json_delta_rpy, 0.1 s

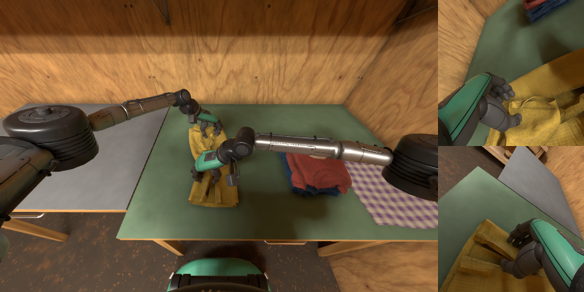R 400 42 832, -1 1 -100, 16 99 0, 35, tips 15 22 124, 21 72 125, 4 72 125, -12 72 122, -27 75 109. L 633 35 833, -1 0 -100, -36 93 0, 35, tips 15 -22 125, 21 -72 125, 4 -72 125, -13 -73 121, -28 -75 109. Base. Head 0 40. Camera 139 0 1293, 68 0 -74, 0 -100 0

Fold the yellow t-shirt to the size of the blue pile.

{"right": {"position": {"x": 0.1, "y": -0.2, "z": -1.1}}, "left": {"position": {"x": 0.3, "y": -0.1, "z": -1.1}, "grip": 0.36}}
